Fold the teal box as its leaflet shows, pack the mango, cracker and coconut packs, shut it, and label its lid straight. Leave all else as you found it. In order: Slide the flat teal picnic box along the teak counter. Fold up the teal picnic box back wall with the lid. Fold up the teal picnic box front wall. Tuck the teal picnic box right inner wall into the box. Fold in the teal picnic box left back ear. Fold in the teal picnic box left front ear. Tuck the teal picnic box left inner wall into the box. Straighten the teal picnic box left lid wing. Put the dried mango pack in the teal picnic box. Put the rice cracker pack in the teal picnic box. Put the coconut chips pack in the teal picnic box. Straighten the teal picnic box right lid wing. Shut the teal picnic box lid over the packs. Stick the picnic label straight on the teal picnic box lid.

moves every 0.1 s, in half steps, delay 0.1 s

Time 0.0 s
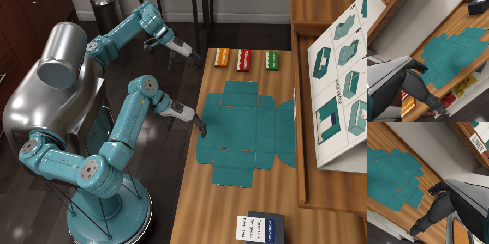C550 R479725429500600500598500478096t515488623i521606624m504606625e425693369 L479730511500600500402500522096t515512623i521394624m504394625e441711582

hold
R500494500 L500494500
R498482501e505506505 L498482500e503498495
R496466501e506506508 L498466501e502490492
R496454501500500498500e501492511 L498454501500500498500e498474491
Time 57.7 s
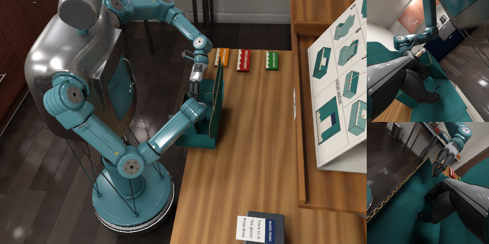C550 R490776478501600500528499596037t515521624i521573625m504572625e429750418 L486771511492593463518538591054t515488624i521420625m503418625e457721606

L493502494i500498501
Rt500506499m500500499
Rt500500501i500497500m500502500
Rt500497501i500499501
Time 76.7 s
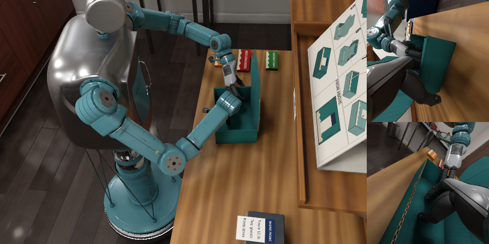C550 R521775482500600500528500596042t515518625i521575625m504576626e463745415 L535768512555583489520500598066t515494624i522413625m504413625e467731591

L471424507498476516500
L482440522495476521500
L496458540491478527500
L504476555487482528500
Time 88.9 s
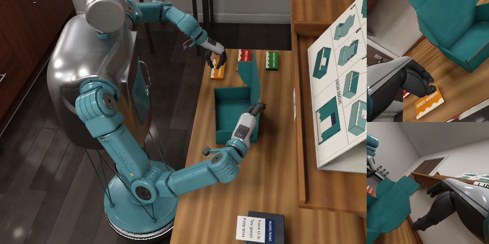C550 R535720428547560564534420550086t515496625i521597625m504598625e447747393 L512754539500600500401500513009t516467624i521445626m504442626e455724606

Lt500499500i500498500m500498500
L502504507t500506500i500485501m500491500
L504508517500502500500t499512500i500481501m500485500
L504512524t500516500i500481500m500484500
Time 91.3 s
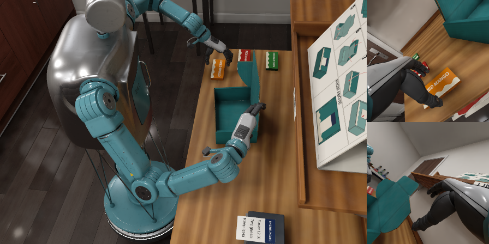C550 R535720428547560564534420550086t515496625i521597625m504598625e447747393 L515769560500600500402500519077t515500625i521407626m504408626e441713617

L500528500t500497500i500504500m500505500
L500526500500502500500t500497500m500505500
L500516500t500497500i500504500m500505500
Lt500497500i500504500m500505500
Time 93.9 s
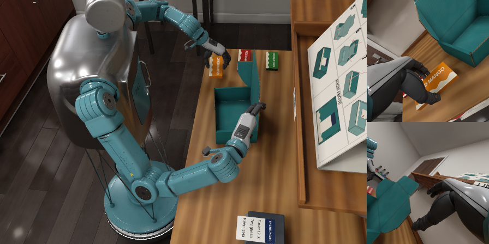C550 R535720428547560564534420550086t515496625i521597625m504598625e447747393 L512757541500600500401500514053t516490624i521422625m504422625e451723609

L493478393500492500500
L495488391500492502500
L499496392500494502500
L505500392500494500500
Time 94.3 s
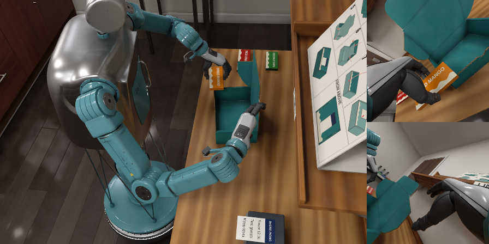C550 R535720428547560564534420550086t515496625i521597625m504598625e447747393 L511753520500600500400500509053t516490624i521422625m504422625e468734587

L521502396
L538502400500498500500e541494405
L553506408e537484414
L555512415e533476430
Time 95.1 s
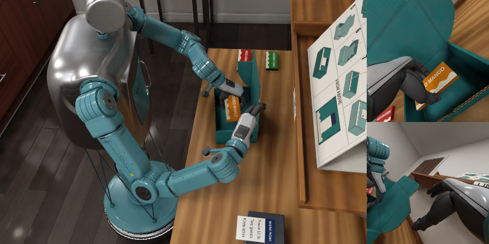C550 R535720428547560564534420550086t515496625i521597625m504598625e447747393 L525763483499600501400499505053t516490624i521422625m504422625e483733553

L503566495e481524501
L500540498e487514503
L498520501e493506502
L500506502
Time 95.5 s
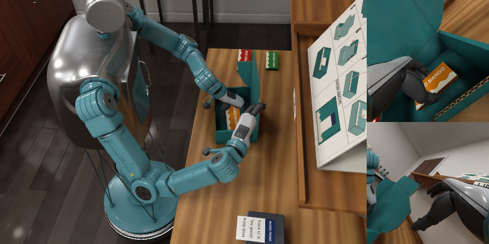C550 R535720428547560564534420550086t515496625i521597625m504598625e447747393 L525775482500600501400500506053t516490624i521422625m504422625e479738553

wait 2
Lt500494500i500503500m500503500
L500498500t500501500i500501500m500501500
Li500499500m500499500
Lt500501500i500498500m500498500
Lt500501500i500497500m500497500
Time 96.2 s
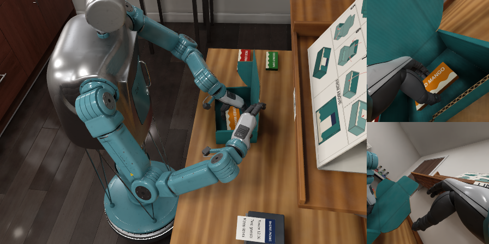C550 R535720428547560564534420550086t515496625i521597625m504598625e447747393 L525775482500600500400500506055t516492624i521421626m504422626e479738553

Lt500502500i500497500m500497500
Lt500507500i500491500m500490500
Lt500507500i500490500m500489500
Lt500504500
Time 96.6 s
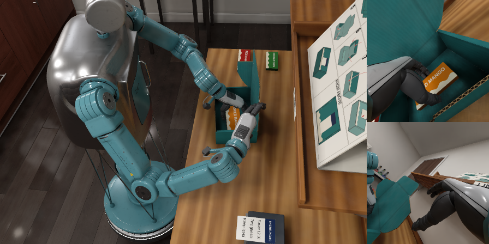C550 R535720428547560564534420550086t515496625i521597625m504598625e447747393 L525775482500600500400500506063t516494624i521416626m504417626e479738553

hold
hold
L500498500
L500490500
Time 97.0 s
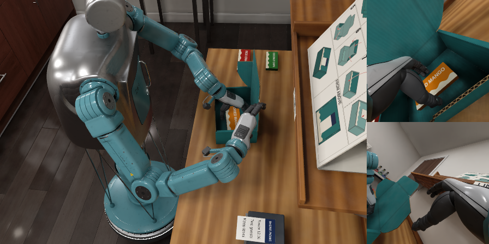C550 R535720428547560564534420550086t515496625i521597625m504598625e447747393 L525775482500600500400500506075t516498624i521409626m504408626e479738553

L500474500
L498450508
L491422518
L481416534
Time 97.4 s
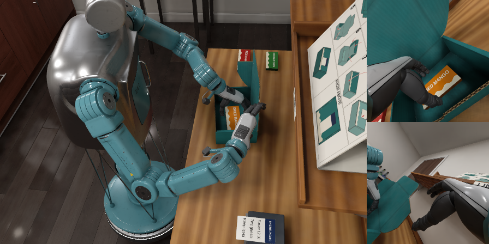C550 R535720428547560564534420550086t515496625i521597625m504598625e447747393 L525767483500600500400500506075t516498624i521409626m504408626e480736553

L469428550e511480538
L459452564e498490555
L450474580e482500572
L452490591e469504587
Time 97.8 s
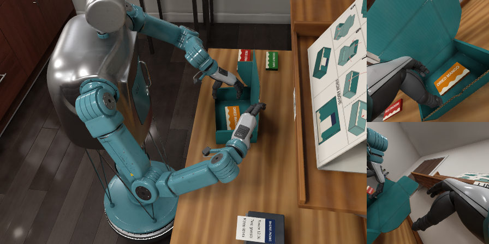C550 R535720428547560564534420550086t515496625i521597625m504598625e447747393 L518754495500600500400500506075t516498624i521409626m504408626e482733562

L464498598500502500500e460498599
L481500605502504500500
L495502608501506502500
L508504605500508502500
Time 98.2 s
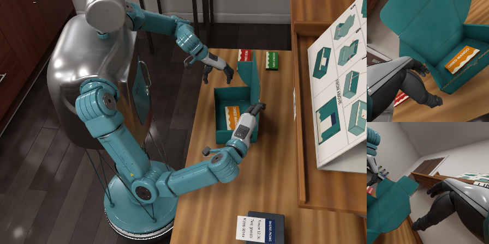C550 R535720428547560564534420550086t515496625i521597625m504598625e447747393 L511753516501600500400501508075t516498624i521409626m504408626e473732582

L520506600500508500500
L533508595502506500500
L549514589502504500500
L563518584500504500500
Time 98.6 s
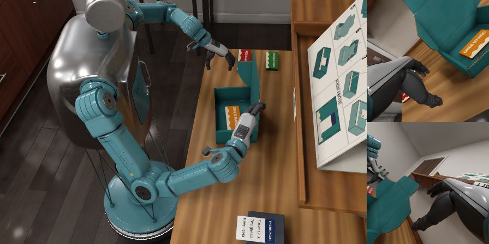C550 R535720428547560564534420550086t515496625i521597625m504598625e447747393 L517754538500600500401500513075t516498624i521409626m504408626e460724603

L568518581500504500500
L570518580500504500500e489474520
L573518579500504500500
L573518579500504498500
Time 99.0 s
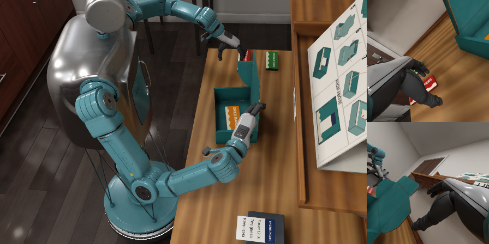C550 R535720428547560564534420550086t515496625i521597625m504598625e447747393 L531758555499600500401499517075t516498624i521409626m504408626e455717610

L573520579500504498500
L561516567
L540510543500502498500
L521506524
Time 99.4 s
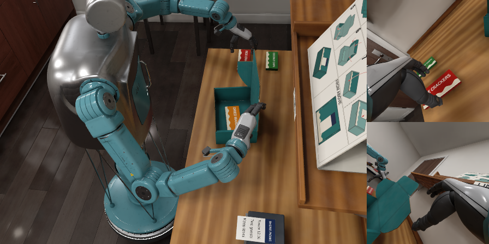C550 R535720428547560564534420550086t515496625i521597625m504598625e447747393 L545762571500600500402500519075t516498624i521409626m504408626e457716609

hold
L502500500500500500500
hold
hold
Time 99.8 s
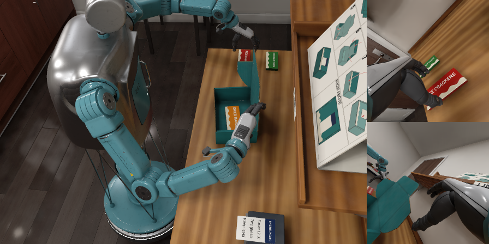C550 R535720428547560564534420550086t515496625i521597625m504598625e447747393 L547762573500600500402500520075t516498624i521409626m504408626e458717608

L497530497t500495500i500504500m500505500
L495558495
L497556495t499495500i500504500m500505500
L499540498t499495500i500504500m500505500
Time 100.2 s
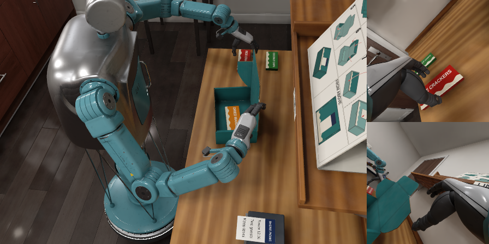C550 R535720428547560564534420550086t515496625i521597625m504598625e447747393 L546770572500600500402500519067t516495624i521412626m504412626e457719608

L498532500t500495500i500504500m500505500
L500526500t500496500i500504500m500505500
L500516500t500496500i500504500m500505500
Lt500496500i500504500m500505500
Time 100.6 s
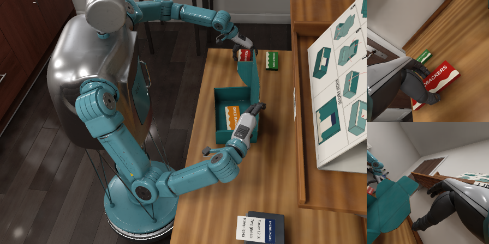C550 R535720428547560564534420550086t515496625i521597625m504598625e447747393 L546776572500600500402500519057t515490624i521416626m504418626e457722606

Lt500496500i500505500m500505500
Lt500501500i500505500m500500499
Li500501500
Lt500496500i500501500m500502500
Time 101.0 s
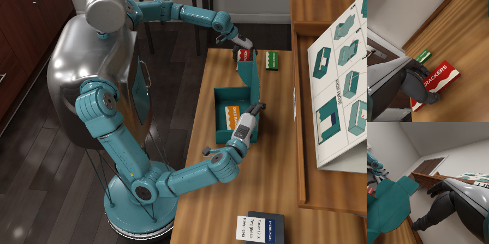C550 R535720428547560564534420550086t515496625i521597625m504598625e447747393 L546777572500600500402500519054t515489624i521421626m504420625e457722606

Lt500490500i500503500m500504500
Lt501487499i500506499m500505500
L500494500
L500470500i500507499m500506499
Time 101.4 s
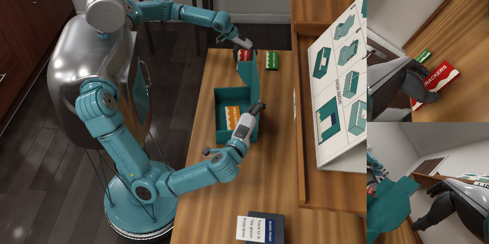C550 R535720428547560564534420550086t515496625i521597625m504598625e447747393 L546776572500600500402500519051t515487625i521421626m504421626e457722606

L497444495
L479442476500498500500
L460452455t500489499
L442464437500496500500
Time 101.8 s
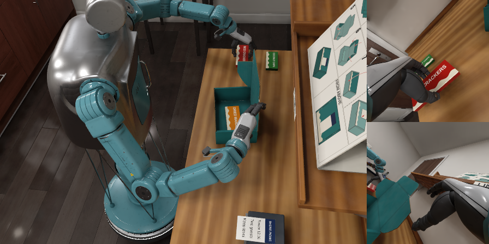C550 R535720428547560564534420550086t515496625i521597625m504598625e447747393 L543766568500600500402500519050t516487625i521421625m504422626e456719608

L432472427
L429474424500496502500e498498501
L429474422500496502500
L431472422500496502500
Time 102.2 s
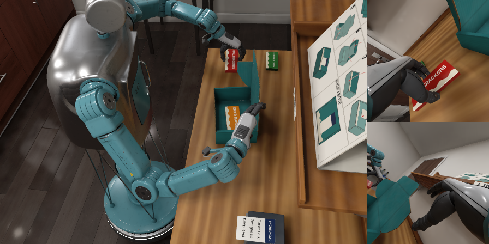C550 R535720428547560564534420550086t515496625i521597625m504598625e447747393 L529760553500600501401500516050t516487625i521421625m504422626e454718610

L431476422500496502500
L438478418500496500500
L448480414500496500500
L464486408500494502500
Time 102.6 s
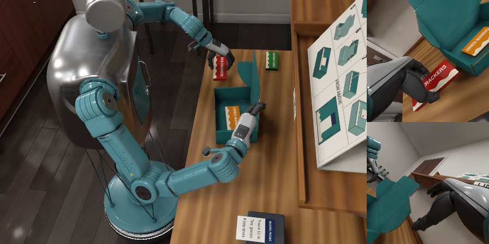C550 R535720428547560564534420550086t515496625i521597625m504598625e447747393 L515755535501600500401500512050t516487625i521421625m504422626e459723604

L478492401500494502500
L490496396500494500500
L498498394500492500500e559522391
L514500398e552510394
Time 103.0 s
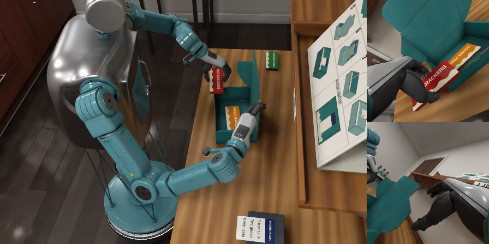C550 R535720428547560564534420550086t515496625i521597625m504598625e447747393 L511753514500600500400500507050t516487625i521421625m504422626e471732585

L529502402500496500500e544502402
L545504406
L554508413
L547524430
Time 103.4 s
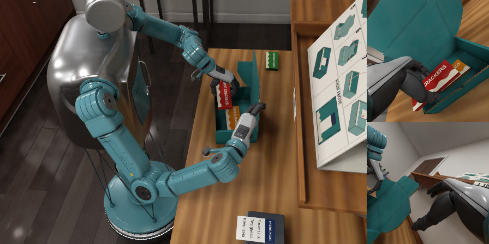C550 R535720428547560564534420550086t515496625i521597625m504598625e447747393 L518753493500600501400500504050t516487625i521421625m504422626e481733563

L536544447
L523566467
L511576482
L504562493
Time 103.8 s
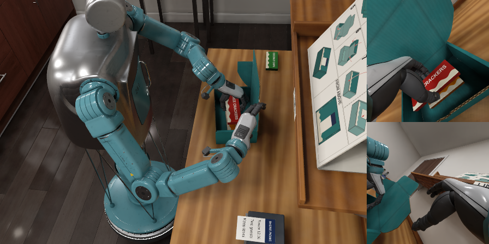C550 R535720428547560564534420550086t515496625i521597625m504598625e447747393 L524762483500600501400500504050t516487625i521421625m504422626e482734552

L500540500
L500520502
hold
hold
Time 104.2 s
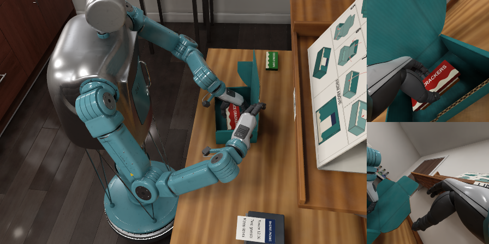C550 R535720428547560564534420550086t515496625i521597625m504598625e447747393 L525772482500600500400500505050t516487625i521421625m504422626e479737552

hold
Lt499495500i500503500m500503500
L500498500t501500500i500501500m500501500
Lt500501500i500499500m500499500
Lt500501500i500498500m500498500
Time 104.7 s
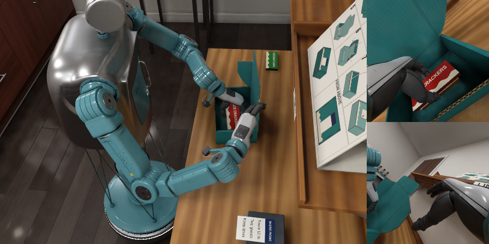C550 R535720428547560564534420550086t515496625i521597625m504598625e447747393 L525771482500600500400500505052t516488625i521421625m504421626e479737552

Lt500501500i500497500m500497500
Lt500502500i500497500m500497500
Lt500508500i500492500m500491500
Li500491500m500490500
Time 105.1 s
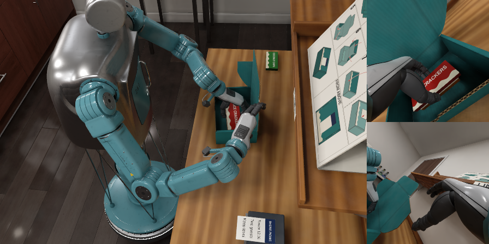C550 R535720428547560564534420550086t515496625i521597625m504598625e447747393 L525771482500600500400500505057t516490625i521418625m503418626e479737552

hold
hold
hold
L500498500
L500490500m501500500
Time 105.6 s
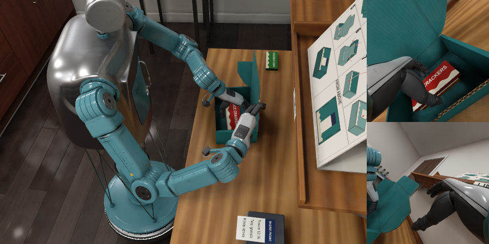C550 R535720428547560564534420550086t515496625i521597625m504598625e447747393 L525771482500600500400500505073t516497625i521409625m503409626e479737552

L500478500e510486501
L496456507
L488432522
L477428540
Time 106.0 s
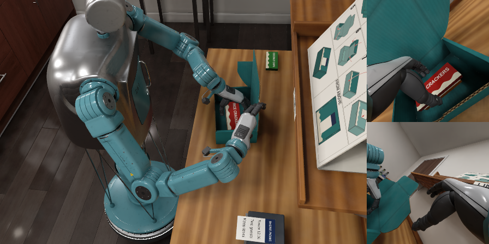C550 R535720428547560564534420550086t515496625i521597625m504598625e447747393 L524766482500600500400500505073t516497625i521409625m504409626e481735553

L465444557
L454466573
L447484584e478502577
L454494591501502502500
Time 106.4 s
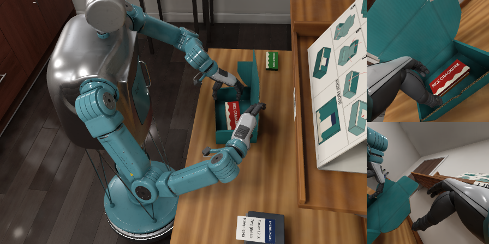C550 R535720428547560564534420550086t515496625i521597625m504598625e447747393 L518754494501600500400501505073t516498625i521409625m504409626e481733562

L471498598501504502500
L488500602500506500500
L498502603500508500500
L512504598501508502500
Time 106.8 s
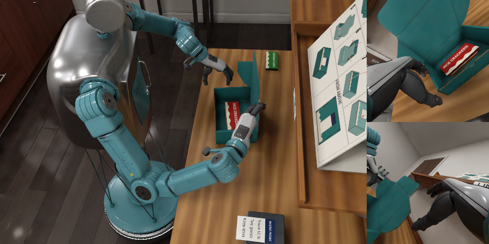C550 R535720428547560564534420550086t515496625i521597625m504598625e447747393 L511753514501600500400501508073t516498625i521409625m504409626e472732583

L527504588501506502500
L548506577500504500500e466460561
L568510565500504500500
L583510556
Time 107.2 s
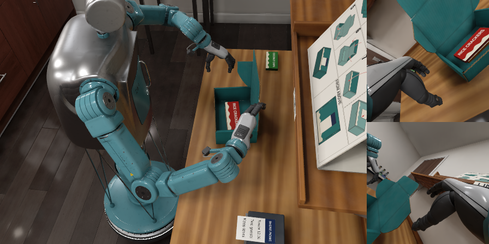C550 R535720428547560564534420550086t515496625i521597625m504598625e447747393 L516754534500600500401500513073t516498625i521409625m504409626e462725601

L590512550500502500500
L593514547500502498500
L593512547500504498500
L593512547
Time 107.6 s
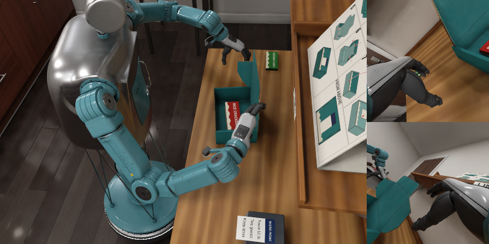C550 R535720428547560564534420550086t515496625i521597625m504598625e447747393 L535756545499600500401499515073t516498625i521409625m504409626e463722602

L593512547500502498500
L593514547500502498500
L593514547500504498500
L593514547
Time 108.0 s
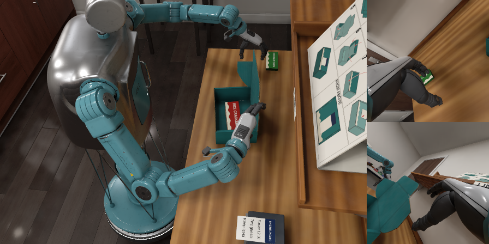C550 R535720428547560564534420550086t515496625i521597625m504598625e447747393 L555759556499600500401499517073t516498625i521409625m504409626e470721597

L594514545500502498500
L579512537
L554508524502502499500
L528504513
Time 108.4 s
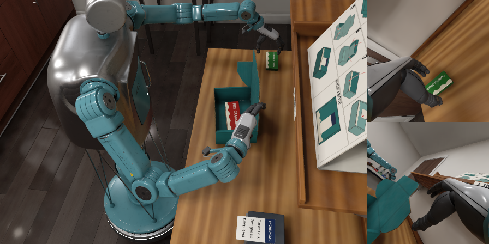C550 R535720428547560564534420550086t515496625i521597625m504598625e447747393 L574762565500600499402500519073t516498625i521409625m504409626e481717586

L511502505
L502502499500500500500
L500500498
hold
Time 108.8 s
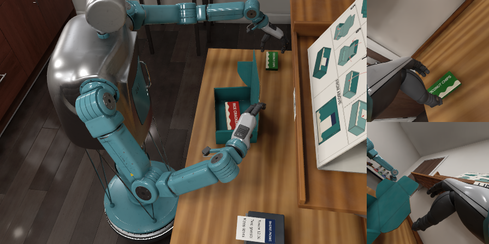C550 R535720428547560564534420550086t515496625i521597625m504598625e447747393 L578762567500600500402500520073t516498625i521409625m504409626e484715582

L500516500t499496500i500505500m500505500
L500544500500498500500
L500558498
L500548498t500497500i500505500m500505500
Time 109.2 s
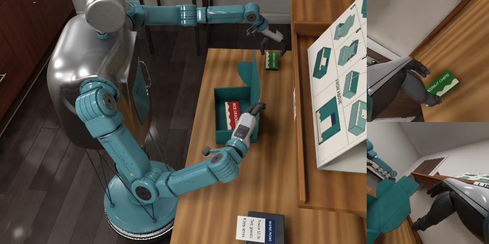C550 R535720428547560564534420550086t515496625i521597625m504598625e447747393 L578768567500600500402500519066t515494625i521414625m504413626e484717581

L500534500t500497500i500505500m500505500
L498530501t500497500i500505500m500505500
L500522500t500497500i500505500m500505500
Lt500497500i500505500m500506500
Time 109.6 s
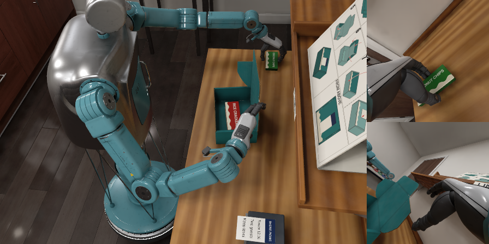C550 R535720428547560564534420550086t515496625i521597625m504598625e447747393 L578775567500600500402500519059t515492625i521418625m504418626e484720578

Lt500496500i500505500m500506500
Lt500496500i500505500m500506500
Lt500501500i500505500m500501500
L500500500t500496500i500502500m500501499
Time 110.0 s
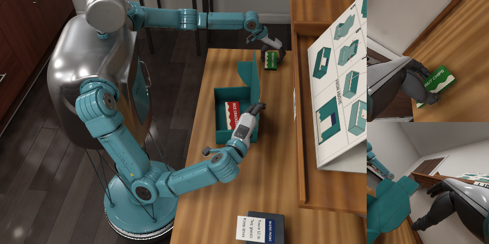C550 R535720428547560564534420550086t515496625i521597625m504598625e447747393 L578776567500600500402500519051t515490625i521424626m505424626e484720578

Lt500491499i500503499m500502498
Lt501487499i500504499m500504499
Li500505499
L500484500t501489499i500508499m500506499
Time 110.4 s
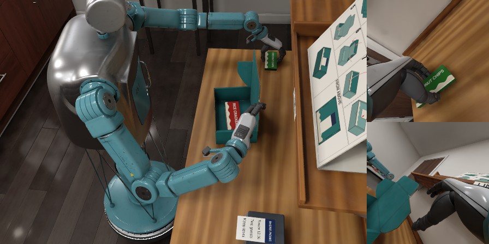C550 R535720428547560564534420550086t515496625i521597625m504598625e447747393 L578776567500600500402500519049t515488624i521424625m505424625e484720578

L500456500
L487442493500498500500e487486536
L462450480
L434468468
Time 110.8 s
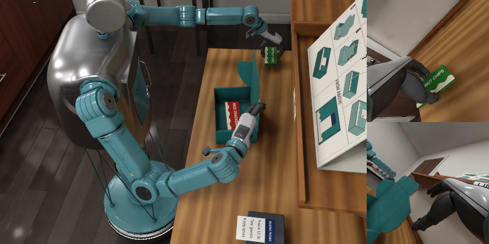C550 R535720428547560564534420550086t515496625i521597625m504598625e447747393 L577769566500600500402500518049t515489624i521425625m505424625e483718582

L418476458500498500500
L409480454
L407482453500498502500
L407484453500498502500
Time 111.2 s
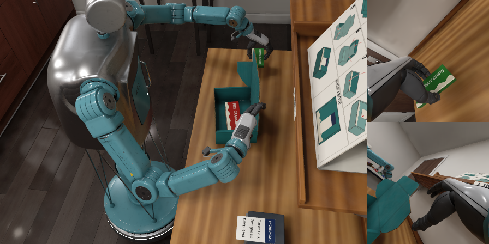C550 R535720428547560564534420550086t515496625i521597625m504598625e447747393 L559762557501600501401501517049t515489624i521425625m505425625e472721594

L409482452498496501500
L409482452
L409482454500498502500
L407482453500498502500e482498514
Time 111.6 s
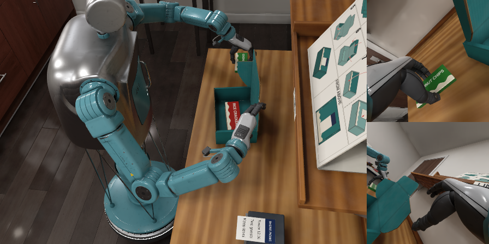C550 R535720428547560564534420550086t515496625i521597625m504598625e447747393 L539758547501600500401501514049t515489624i521425625m505425625e464723601

L409482454500498502500e487498509
L414482449500498502500
L419486444500496502500
L434488435500496502500
